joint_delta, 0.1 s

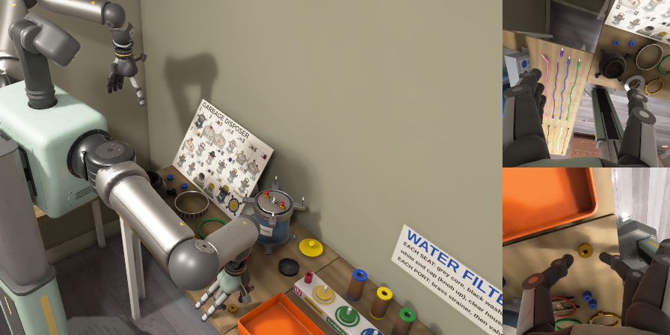R joints 90 105 -119 124 -65 -16 -54, 251 -490 44, 1 0 -100, -93 36 -1, 40, tips 0 -29 145, 23 103 129, 0 28 147, -23 102 129. L joints 140 40 -126 114 -75 33 -114, 476 235 348, 0 0 -100, 0 -100 0, 126, tips 0 76 145, 23 -74 147, 0 -74 147, -23 -74 147. Torso joints 775. Base. Camera -437 -1033 1201, 64 48 -60, 64 -76 7

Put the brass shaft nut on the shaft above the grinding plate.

R486482475482542493486500t500500500i500500500m500500500r500500500 B500500500
